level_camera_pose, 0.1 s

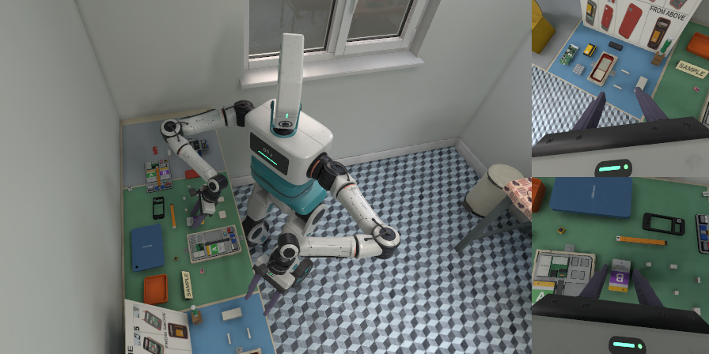R -255 1275 796, -45 89 -10, -21 0 98, 58. L 27 1139 388, -33 87 -38, -76 0 65, 70. Base. Camera 2122, 4 77 63, 100 -5 0
R436819449455589490479500598058 L507785347467587462424500565070 B500500500

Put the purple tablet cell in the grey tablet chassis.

R436819449455589490479500598041
